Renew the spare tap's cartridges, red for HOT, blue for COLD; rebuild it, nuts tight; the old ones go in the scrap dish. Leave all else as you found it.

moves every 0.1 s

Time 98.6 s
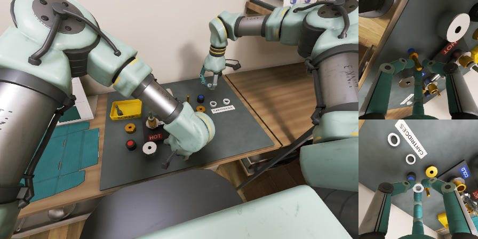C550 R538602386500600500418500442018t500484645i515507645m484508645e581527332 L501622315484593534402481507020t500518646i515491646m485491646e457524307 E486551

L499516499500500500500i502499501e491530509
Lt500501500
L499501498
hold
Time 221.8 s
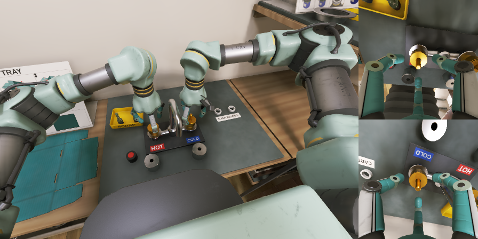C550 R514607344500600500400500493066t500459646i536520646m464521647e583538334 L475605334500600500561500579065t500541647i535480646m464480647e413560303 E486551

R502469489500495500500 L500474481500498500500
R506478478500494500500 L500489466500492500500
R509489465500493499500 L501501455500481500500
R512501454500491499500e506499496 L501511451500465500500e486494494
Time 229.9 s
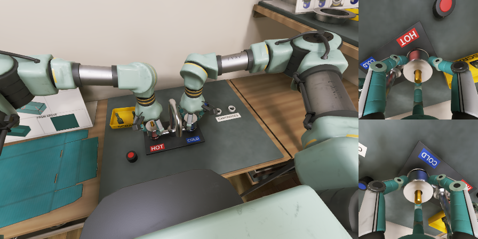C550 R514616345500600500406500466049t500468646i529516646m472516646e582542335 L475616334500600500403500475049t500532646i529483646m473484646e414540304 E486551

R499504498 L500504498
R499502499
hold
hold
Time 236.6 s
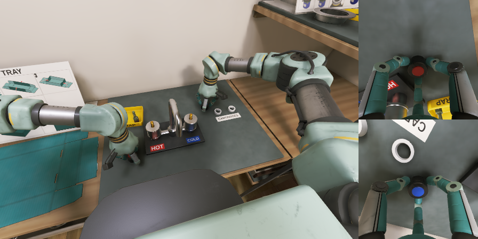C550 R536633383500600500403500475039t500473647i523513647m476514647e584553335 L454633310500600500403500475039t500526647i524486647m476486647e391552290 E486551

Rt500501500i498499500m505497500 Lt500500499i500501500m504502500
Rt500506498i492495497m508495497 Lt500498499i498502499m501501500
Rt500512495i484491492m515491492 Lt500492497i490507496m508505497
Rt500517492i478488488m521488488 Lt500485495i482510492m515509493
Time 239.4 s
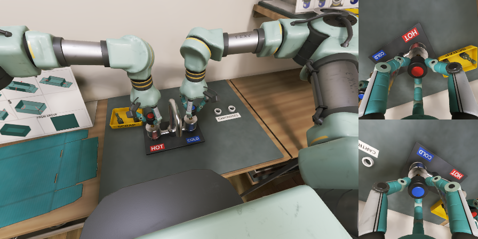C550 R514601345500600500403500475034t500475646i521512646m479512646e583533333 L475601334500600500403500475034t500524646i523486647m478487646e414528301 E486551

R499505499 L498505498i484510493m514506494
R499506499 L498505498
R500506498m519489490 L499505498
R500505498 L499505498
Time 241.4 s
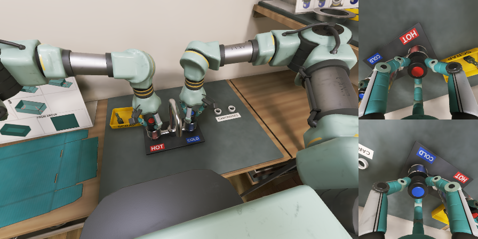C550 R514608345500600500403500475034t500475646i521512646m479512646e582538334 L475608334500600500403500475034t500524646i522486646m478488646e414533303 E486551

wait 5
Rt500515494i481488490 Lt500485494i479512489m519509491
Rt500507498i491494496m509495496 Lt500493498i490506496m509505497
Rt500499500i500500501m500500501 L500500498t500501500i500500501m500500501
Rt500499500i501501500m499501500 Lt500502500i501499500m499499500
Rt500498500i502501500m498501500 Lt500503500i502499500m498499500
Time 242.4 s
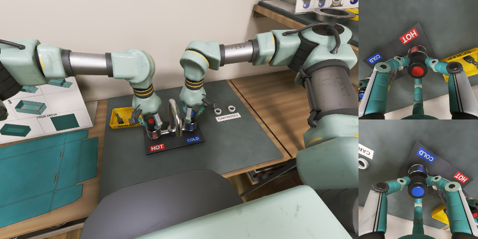C550 R514608345500600500403500475037t500473646i523513647m477513647e582538334 L475608334500600500403500475037t500526647i524486647m477487647e414533303 E486551

Rt500497499i503502499m497502499 Lt500503499i503498499m497498499
Rt500491500i509505500m491505500 Lt500509500i507496500m492495500
Rt500485500i514508500m486508500 Lt500515500i513493500m487492500
Rt500488501 Lt500513500i511495500m489494500
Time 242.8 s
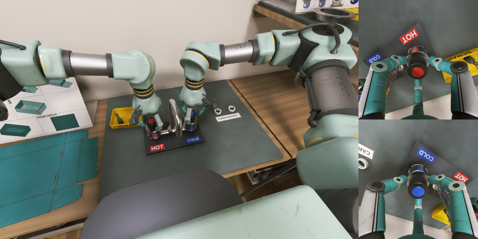C550 R514608345500600500403500475055t500464646i530517647m470517647e582538334 L475608334500600500403500475054t500535647i530482647m470482646e414533303 E486551

Ri507504500m493504500 Lt500508500i507497500
Rt500498500 Lm497499500
L499499499
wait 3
R500494498 L499493499
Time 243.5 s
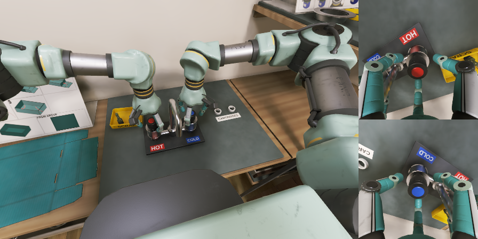C550 R514608345500600500403500475070t500457647i537521647m463521647e582538334 L475608334500600500403500475069t500543647i537479647m463479646e414533303 E486551

R500485498 L499485498
R500475498500498500500 L499475498500501500500
R501467499500496500500 L498468497500503500500
R508461498500494500500 L493462493500506500500
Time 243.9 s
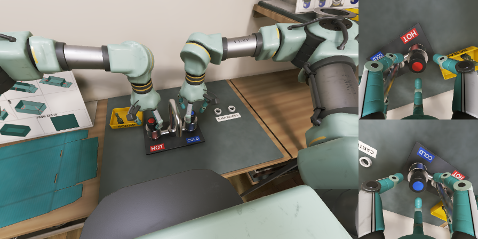C550 R514603345500600500404500474070t500457647i537521647m463521647e583534333 L475604334500600500403500475069t500543647i537479647m463479646e414529301 E486551

R518456497500492500500 L485456488500508500500
R528452495500489499500 L477452483500511499500
R534450494500488499500 L472449479500512500500
R536450493500487500500 L470450477500513500500
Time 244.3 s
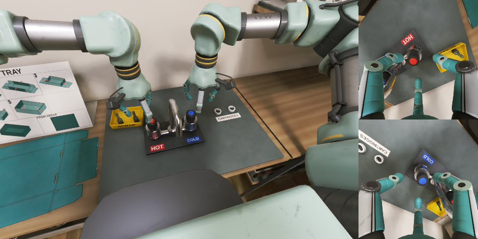C550 R522587344500600500407500462070t500457647i537521647m463521647e590525328 L468587330500600500401500487069t500543647i537479647m463479646e407519295 E486551

R536452493500488500500 L470452477500512500500
R532460494500491500500 L474460480499509500500
R525469496500494499500 L479469485499506500500
R515481498500496499500 L486481491
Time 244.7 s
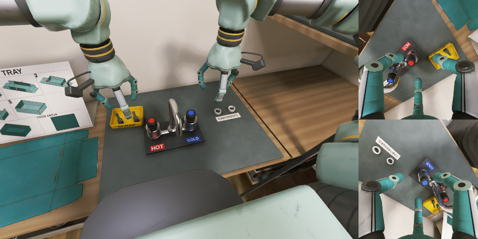C550 R533573343500600500412500452070t500457647i537521647m463521647e600518320 L459573323500600500400500499069t500543647i537479647m463479646e399512286 E486551

R507490499 L493490495500502500500
hold
hold
hold
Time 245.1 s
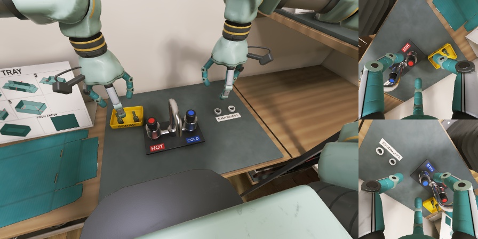C550 R535571343500600500413500450070t500457647i537521647m463521647e601517319 L458571322500600500400500500069t500543647i537479647m463479646e398510284 E486551

hold
hold
L499499499
L499499499
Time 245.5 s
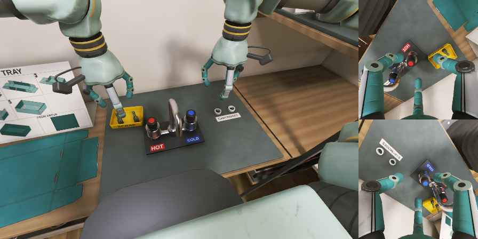C550 R535571342500600500413500450070t500457647i537521647m463521647e601517319 L458571322500600500400500500069t500543647i537479647m463479646e398510284 E486551

hold
hold
hold
hold
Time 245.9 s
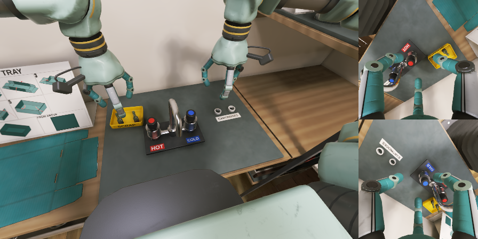C550 R535571342500600500413500450070t500457647i537521647m463521647e601517319 L458571322500600500400500500069t500543647i537479647m463479646e398510284 E486551

done
